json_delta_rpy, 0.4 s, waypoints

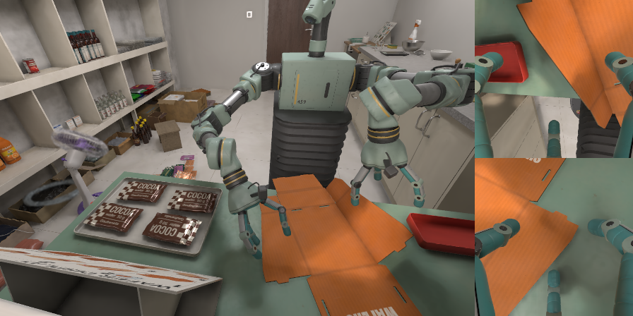R 718 -162 60, 50 51 -70, 38 -85 -36, 90, tips 0 -53 146, 46 26 147, -46 27 147. L 588 121 131, 12 26 -96, 33 -92 -20, 130, tips 0 73 147, 63 -37 147, -63 -36 147. Base. Camera 1050 -168 527, -81 -14 -56, -15 99 -3

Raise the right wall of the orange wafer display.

{"right": {"position": {"x": -0.2, "y": -0.2, "z": -0.4}, "thumb": {"thumb_x": 0.0, "thumb_y": 0.1, "thumb_z": 0.0}, "index": {"index_x": 0.0, "index_y": 0.6, "index_z": 0.0}, "middle": {"middle_x": 0.1, "middle_y": 0.0, "middle_z": 0.1}}, "left": {"position": {"x": -0.3, "y": -1.8, "z": -34.8}, "rotation": {"roll": 0.1, "pitch": -0.2, "yaw": 0.1}, "grip": 0.92, "thumb": {"thumb_x": 0.0, "thumb_y": -0.1, "thumb_z": 0.1}, "index": {"index_x": 0.3, "index_y": -0.3, "index_z": -0.1}, "middle": {"middle_x": -0.4, "middle_y": -0.1, "middle_z": -0.1}}}
